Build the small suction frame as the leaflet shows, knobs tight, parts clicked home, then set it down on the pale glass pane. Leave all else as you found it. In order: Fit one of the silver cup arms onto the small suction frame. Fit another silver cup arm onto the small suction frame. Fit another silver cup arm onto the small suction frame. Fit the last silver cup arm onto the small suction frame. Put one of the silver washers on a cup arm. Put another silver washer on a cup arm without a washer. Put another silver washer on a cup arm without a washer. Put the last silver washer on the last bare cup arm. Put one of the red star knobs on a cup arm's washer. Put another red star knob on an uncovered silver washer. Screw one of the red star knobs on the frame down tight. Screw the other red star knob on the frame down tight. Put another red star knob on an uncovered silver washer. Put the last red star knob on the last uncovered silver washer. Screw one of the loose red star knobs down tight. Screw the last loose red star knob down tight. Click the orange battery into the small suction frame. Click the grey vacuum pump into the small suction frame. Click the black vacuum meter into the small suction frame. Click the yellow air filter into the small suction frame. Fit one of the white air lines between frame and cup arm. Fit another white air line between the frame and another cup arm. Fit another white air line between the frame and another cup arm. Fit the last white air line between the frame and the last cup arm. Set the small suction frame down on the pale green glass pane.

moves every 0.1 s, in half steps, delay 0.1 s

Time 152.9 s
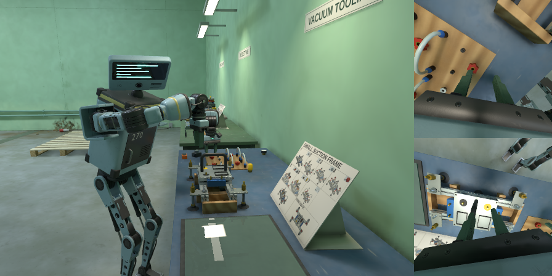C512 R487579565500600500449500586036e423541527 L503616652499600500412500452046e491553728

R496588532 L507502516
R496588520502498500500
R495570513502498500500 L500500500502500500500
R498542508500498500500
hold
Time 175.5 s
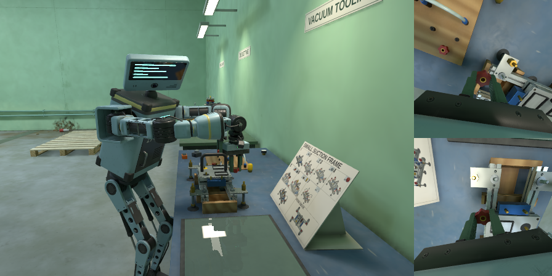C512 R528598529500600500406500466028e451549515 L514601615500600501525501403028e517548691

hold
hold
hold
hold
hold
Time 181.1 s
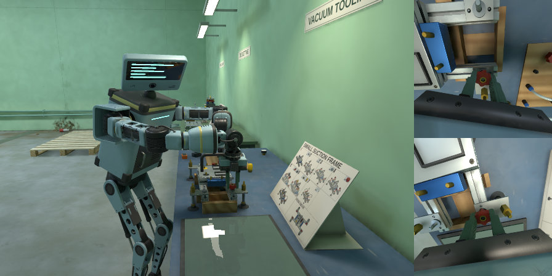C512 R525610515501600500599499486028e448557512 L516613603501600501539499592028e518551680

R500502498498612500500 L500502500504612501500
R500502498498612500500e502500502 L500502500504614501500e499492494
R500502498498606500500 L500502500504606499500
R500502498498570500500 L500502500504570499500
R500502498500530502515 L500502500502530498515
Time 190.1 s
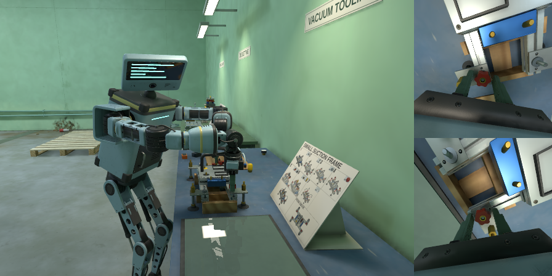C512 R525611514501600500492500600043e448557512 L516613603501600502402501518043e518552679

R500500500500384502500 L502500500498384500500
R500498500500384502500 L500500500498386500500
R498502500500384500500 L500502500500384500500
R500500500500384500500e499496496 L500500500500384500500e500498498
R500500500500384500500 L500498500498384498500
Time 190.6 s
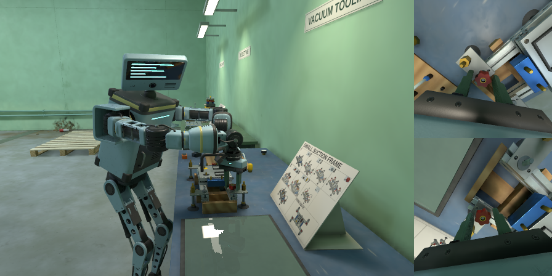C512 R525611514501600499408501539043e448556512 L516613603501600502438502421043e517553679

R500500500500384500500 L500498500498384498500
R500498500500386500500 L500500500498384500500
R500500500500386500500e502494500 L500502500500386500500
R500500500500384500500 L500500500500384500500
R500498500500392500500 L500498500498392500500
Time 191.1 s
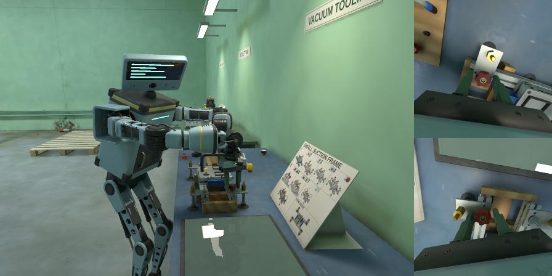C512 R525611514501600499423500437043e448555512 L516613603501600502541501409043e517554679

R500502500500432502500 L500502500498432500500
R500500500500476500500
L500500500
hold
R500500500500500500460 L500500500500500500460
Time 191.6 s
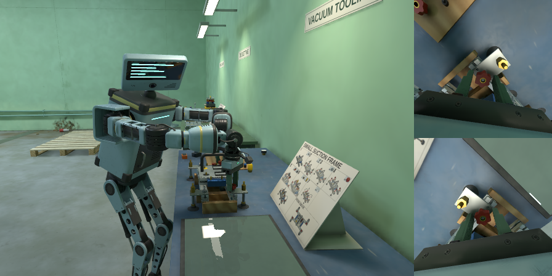C512 R525611514501600499445500416043e448556512 L516613603501600501566500425043e517555680

R502500500500500500460 L500500500500500500460
R502500500500500500465 L500500500500500500462
hold
R500500500500508500500 L500500500500508500500
R500500500500548500500 L500500500502548500500
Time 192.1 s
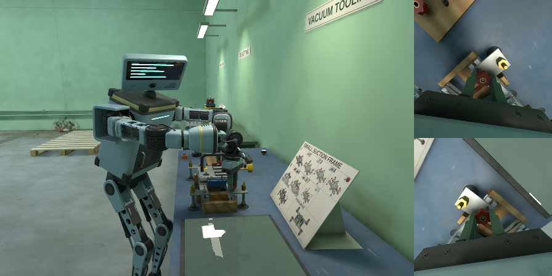C512 R525611514501600500443500418028e448556512 L516613603501600501565500424028e517555680

R500500500500592500500e502496500 L500500500502592500500e500490498
R500500500500612500500 L500500500502612500500
R500500500500614500500 L500500500502614500500
R500500500500614500500 L500500500504614501500
R500500500500616500500e500498500 L500500500504614501500
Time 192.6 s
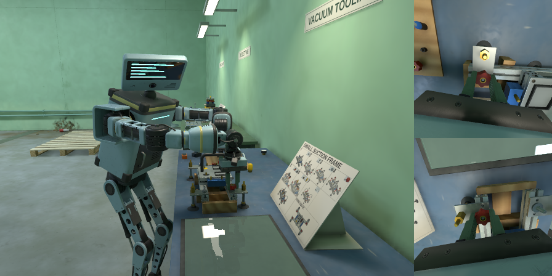C512 R525611514501600500400501501028e448556512 L516613603501600501473501404028e517554680

R500500500500616500500 L500500500504616499500
R500500500500614500500 L500500500502616498500
R500500500498614500500 L500500500502614498500e501490496
R500500500498616500500e500498500 L500500500502614498500
R500500500498616500500 L500500500502616498500
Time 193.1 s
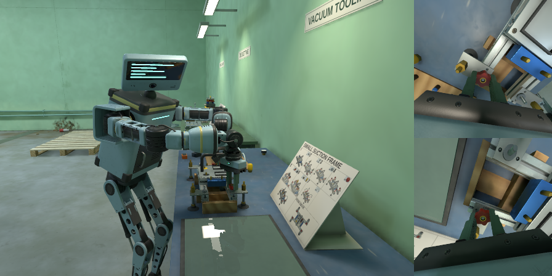C512 R525611514501600500454500589028e448556512 L516613603501600501402501478028e518552680

R500500500498614500500 L500500500502616498500
R500500500498614500500 L500500500502614498500
R500500500498616500500e500498500 L500500500502614498500
R500500500498616500500 L500500500504616501500
R500500500498614500500 L500500500504616501500
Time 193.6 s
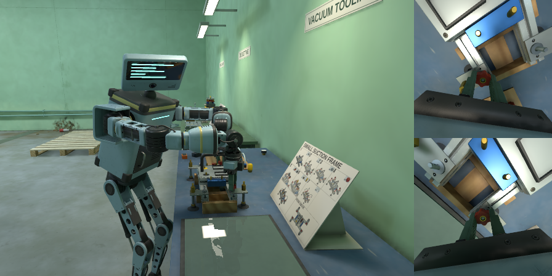C512 R525611514501600500557500582028e448557512 L516613603501600501435500576028e518552680

R500500500498614500500 L500500500502614500500e501492496
R500500500500616500500e502498500 L500500500502614500500
R500500500500616500500 L500500500504616501500
R500500500500614500500 L500500500504616499500
R500500500500614500500 L500500500504614499500
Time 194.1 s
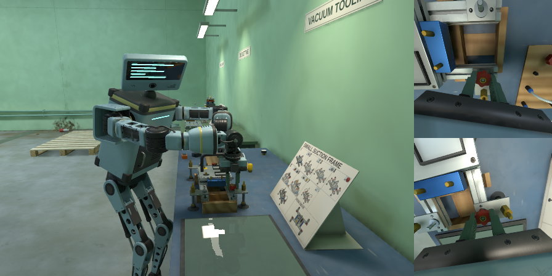C512 R525611514501600500599499489028e448558512 L516613603501600501537499593028e518551680

R500500500500616500500e502500500 L500500500504614501500
R500500500500616500500 L500500500504616501500
R500500500500608500500 L500500500502608498500
R500500500500570500500 L500500500502570498500
R500500500500530500515 L500500500502532498515
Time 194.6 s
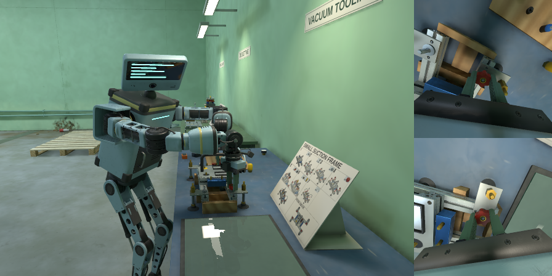C512 R525611514501600500549499413028e448559512 L516613603501600501597499525028e518551680

R500500500500510500500
hold
hold
R500500500500492500500 L500500500500492500500
R500500500500452500500 L500500500500454500500e500494500
